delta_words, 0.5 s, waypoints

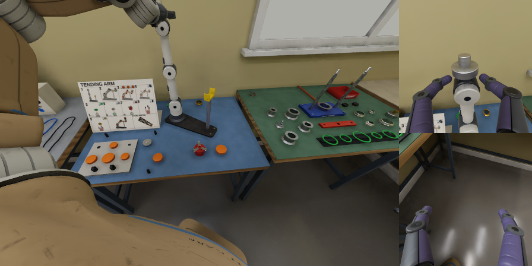R 674 489 39, 61 76 23, 38 -2 -93, 126, tips 0 -74 146, 0 74 147. L -155 71 691, -3 18 98, 100 0 3, 53, tips 0 35 146, 0 -35 147. Base. Head 28 47. Camera 610, 0 73 68, 100 0 0

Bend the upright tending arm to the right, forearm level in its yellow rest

R right 0 tipaway 0t500500500i500500500 L down 1 away 11 tipaway 1 cw 1 close 7t500497500i500503500 E500500
